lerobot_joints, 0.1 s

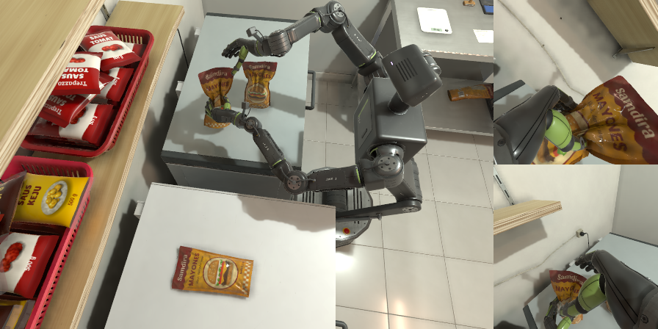R joints 127 21 -104 78 -109 82 -47, 647 -110 391, 62 33 -71, 47 -88 -1, 88, tips 15 -4 124, 21 98 126, 4 99 125, -12 99 122, -28 97 106. L joints 66 9 -64 67 -5 -30 149, 722 -83 202, 48 -87 -10, -87 -49 -1, 42, tips 8 -4 124, 21 -58 127, 4 -63 127, -12 -79 122, -27 -92 108. Torso joints 373. Camera 456 716 1177, 7 -46 -89, -99 -14 -1
{"right_j1.pos": 127.4, "right_j2.pos": 20.8, "right_j3.pos": -103.8, "right_j4.pos": 77.7, "right_j5.pos": -109.2, "right_j6.pos": 81.7, "right_j7.pos": -47.1, "right_grip.pos": 92, "right_thumb_x.pos": 14.9, "right_thumb_y.pos": -4.5, "right_thumb_z.pos": 124.3, "right_index_x.pos": 20.9, "right_index_y.pos": 98.1, "right_index_z.pos": 125.8, "right_middle_x.pos": 4.0, "right_middle_y.pos": 98.9, "right_middle_z.pos": 125.2, "right_ring_x.pos": -12.5, "right_ring_y.pos": 99.0, "right_ring_z.pos": 121.8, "right_little_x.pos": -27.8, "right_little_y.pos": 97.0, "right_little_z.pos": 105.7, "left_j1.pos": 66.0, "left_j2.pos": 8.8, "left_j3.pos": -63.9, "left_j4.pos": 67.2, "left_j5.pos": -4.9, "left_j6.pos": -29.6, "left_j7.pos": 148.9, "left_grip.pos": 44, "left_thumb_x.pos": 8.1, "left_thumb_y.pos": -3.7, "left_thumb_z.pos": 123.5, "left_index_x.pos": 21.0, "left_index_y.pos": -58.3, "left_index_z.pos": 126.6, "left_middle_x.pos": 4.0, "left_middle_y.pos": -63.5, "left_middle_z.pos": 126.6, "left_ring_x.pos": -12.3, "left_ring_y.pos": -78.9, "left_ring_z.pos": 122.0, "left_little_x.pos": -27.1, "left_little_y.pos": -92.5, "left_little_z.pos": 108.0, "t1.pos": 373.2}

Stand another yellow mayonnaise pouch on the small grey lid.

{"right_j1.pos": 127.4, "right_j2.pos": 20.8, "right_j3.pos": -103.8, "right_j4.pos": 77.9, "right_j5.pos": -109.2, "right_j6.pos": 81.8, "right_j7.pos": -47.0, "right_grip.pos": 92, "right_thumb_x.pos": 15.0, "right_thumb_y.pos": -4.8, "right_thumb_z.pos": 124.3, "right_index_x.pos": 20.9, "right_index_y.pos": 98.2, "right_index_z.pos": 125.8, "right_middle_x.pos": 4.0, "right_middle_y.pos": 99.3, "right_middle_z.pos": 125.2, "right_ring_x.pos": -12.5, "right_ring_y.pos": 98.8, "right_ring_z.pos": 121.9, "right_little_x.pos": -27.8, "right_little_y.pos": 96.9, "right_little_z.pos": 105.7, "left_j1.pos": 66.2, "left_j2.pos": 9.0, "left_j3.pos": -64.0, "left_j4.pos": 67.5, "left_j5.pos": -4.4, "left_j6.pos": -29.9, "left_j7.pos": 148.8, "left_grip.pos": 28, "left_thumb_x.pos": 15.2, "left_thumb_y.pos": -28.7, "left_thumb_z.pos": 122.5, "left_index_x.pos": 20.0, "left_index_y.pos": -47.3, "left_index_z.pos": 122.6, "left_middle_x.pos": 3.9, "left_middle_y.pos": -55.5, "left_middle_z.pos": 123.6, "left_ring_x.pos": -12.4, "left_ring_y.pos": -77.3, "left_ring_z.pos": 122.1, "left_little_x.pos": -27.1, "left_little_y.pos": -90.5, "left_little_z.pos": 108.9, "t1.pos": 373.4}
